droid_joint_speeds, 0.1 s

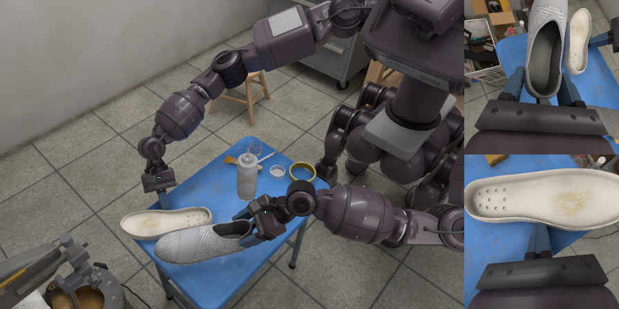R joints 96 60 -53 44 -62 54 -77, 930 -353 24, 31 56 -77, 88 -47 1, 0. L joints 97 32 -49 83 -156 50 39, 875 -84 116, 65 -46 -60, -54 -84 6, 59. Torso joints 7. Camera 1227 224 894, -49 -48 -73, -70 72 0

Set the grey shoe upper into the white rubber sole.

[0.00, -0.01, 0.01, -0.02, 0.01, 0.01, -0.02, 1.00, 0.12, -0.28, -0.04, -0.28, -0.11, 0.01, 0.02, 0.48, 0.000]
